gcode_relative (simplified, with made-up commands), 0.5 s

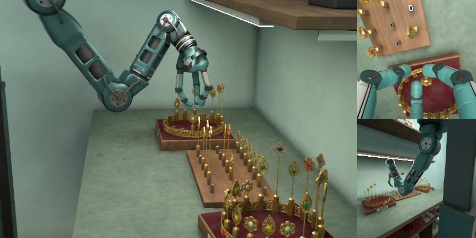R 499 38 168, 11 -6 -99, -71 70 -12, 20, tips 0 -18 153, 16 9 152, -16 9 153. Base. Camera 305 -1393 534, 10 95 -28, 100 -9 1

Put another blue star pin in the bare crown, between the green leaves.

G91 G1 X3.6 Y-116.0 Z20.6 A-6.1 B1.7 C-8.7 S20.3
